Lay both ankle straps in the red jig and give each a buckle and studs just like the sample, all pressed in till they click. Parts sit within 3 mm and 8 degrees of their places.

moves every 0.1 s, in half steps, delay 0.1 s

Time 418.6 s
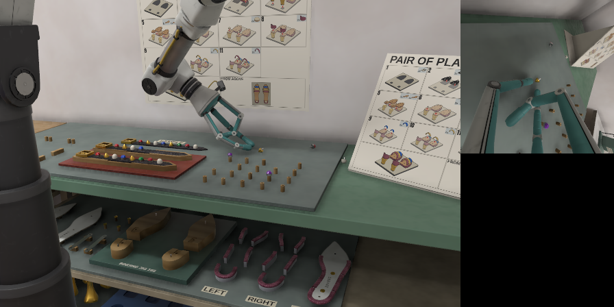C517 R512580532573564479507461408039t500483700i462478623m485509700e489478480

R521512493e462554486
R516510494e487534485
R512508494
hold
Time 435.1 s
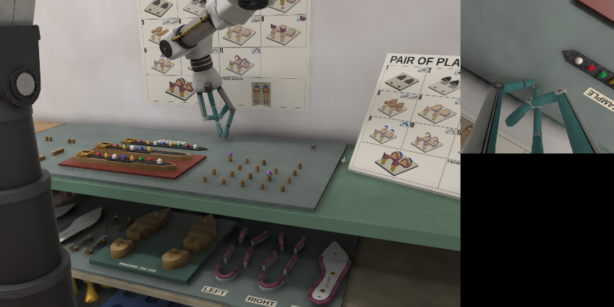C517 R490581557523597511414515548033t500489700i462478623m489507700e510481468

R490506448502622459500e393532542
R490510451507614454500
R491514460509594458500
R492514470510568465500
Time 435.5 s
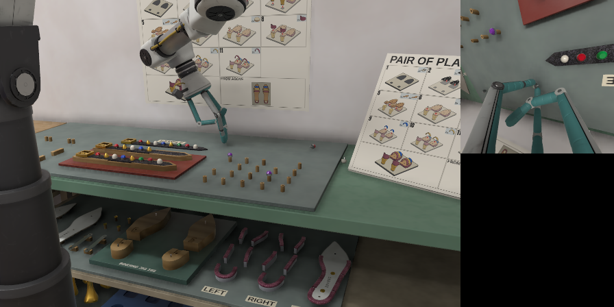C517 R491582547543589489466528590033t500489700i462478623m489507700e494486474

R496510480507540477500
hold
hold
hold
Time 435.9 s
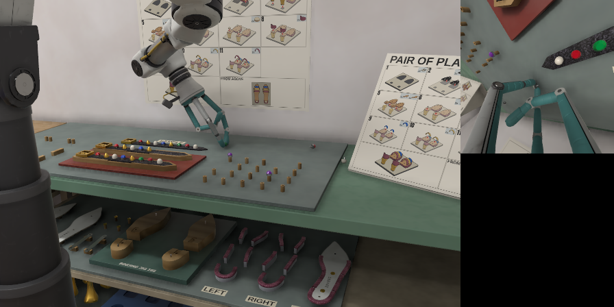C517 R491584544551584481492527596033t500489700i462478623m489507700e483489477

R496498498
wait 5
R498500499
R498502499
R498504499
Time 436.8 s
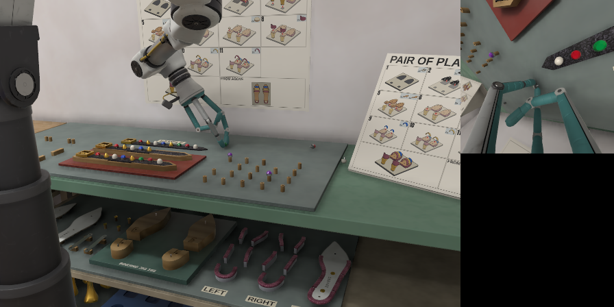C517 R491584544551584481492527596033t500489700i462478623m489507700e482490477

hold
hold
hold
R497498496499500502500t500498499m497502500
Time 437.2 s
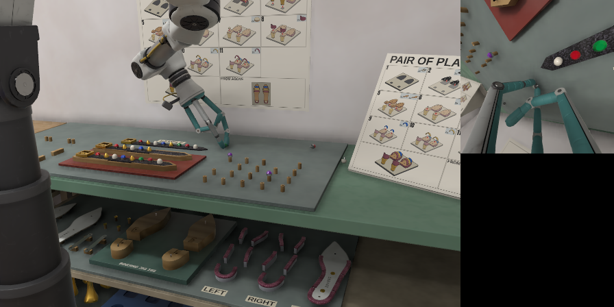C517 R491585544551584481492527596033t500489700i462478623m489507700e482490477

hold
hold
Rt500496501
Rt500495501
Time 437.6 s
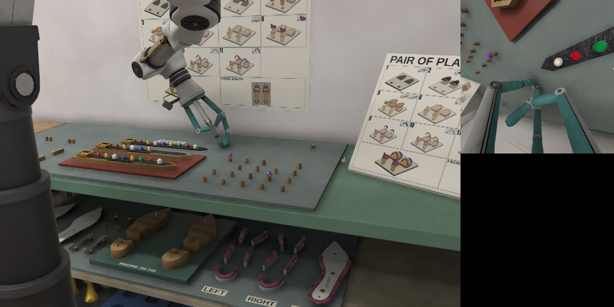C517 R490585544550584480492527596036t500487699i462478623m486509700e482490477

R498498499
hold
hold
Rm499500500
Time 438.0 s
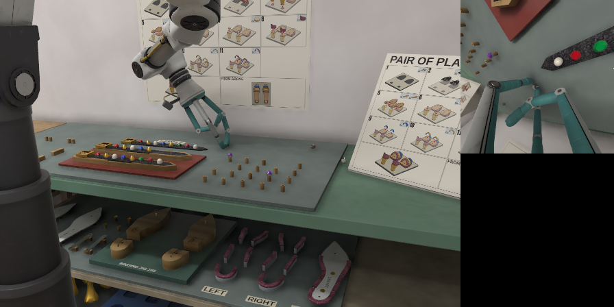C517 R491585544550584480492527596040t500482700i462478623m486509700e482490477

Rm498500499
hold
Rm499500500
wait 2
R498484499m501500500
R499472497502500501500
R504464495509502513500
R512464490518506531500
